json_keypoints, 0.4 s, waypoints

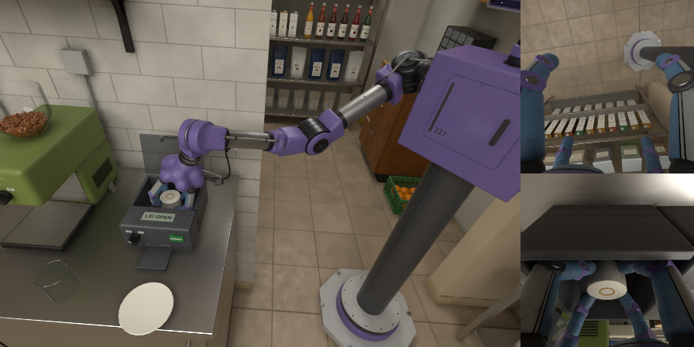R 824 -448 71, 32 -24 -91, 94 18 29, 60, tips 0 -39 178, 38 -2 177, 0 41 178, -42 0 178. L 328 364 432, 0 0 -100, 0 -100 0, 195, tips 0 110 179, 110 0 179, 0 -110 179, -110 0 179. Camera 965 218 710, -46 -62 -63, -83 56 5
{"right": {"points": [784.6, -418.9, 180.3, 785.6, -455.3, 59.1, 861.4, -441.2, 82.2], "thumb": [0.0, -39.0, 177.8], "index": [38.3, -1.9, 177.3], "middle": [-0.2, 41.0, 178.2], "ring": [-41.8, 0.0, 178.3]}, "left": {"points": [328.4, 363.7, 552.4, 328.4, 255.9, 432.5, 328.4, 471.3, 432.3], "thumb": [0.0, 109.8, 178.8], "index": [109.9, 0.0, 178.8], "middle": [0.0, -109.9, 178.8], "ring": [-109.9, 0.0, 178.8]}}

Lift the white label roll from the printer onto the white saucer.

{"right": {"points": [777.6, -413.8, 234.8, 786.7, -449.4, 115.9, 848.5, -437.4, 135.3], "thumb": [0.0, -28.3, 173.8], "index": [22.4, 0.0, 170.8], "middle": [-0.2, 20.8, 170.6], "ring": [-22.1, -0.2, 170.7]}, "left": {"points": [328.6, 363.4, 552.4, 328.6, 255.6, 432.5, 328.6, 471.0, 432.3]}}
